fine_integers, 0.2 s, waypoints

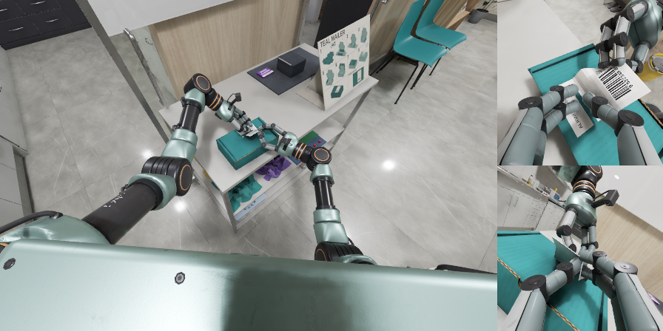R 595 -9 108, 50 86 0, 71 -41 58, 0, tips 0 -5 144, 12 6 146, -12 5 145. L 633 45 88, -2 -70 -71, -99 -8 11, 3, tips 0 12 146, 12 -10 147, -12 -7 145. Base. Head 4 58. Camera 121 5 627, 52 4 -85, 7 -100 0
59492,-930,10790,-13760,-15012,-19808,0,0,-513,14413,1152,555,14582,-1151,476,14540,63269,4527,8763,18530,-16265,6483,320,0,1164,14588,1152,-1040,14657,-1151,-692,14515,0,0,0,698,10184

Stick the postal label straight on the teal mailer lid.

59521,-958,10820,-13755,-14999,-19815,0,0,1182,13412,1151,-1242,13579,-1151,-1216,13546,63063,4615,8022,18580,-16213,6325,702,0,1156,14590,1151,-1076,14607,-1152,-1492,14915,3,-3,-2,682,10184
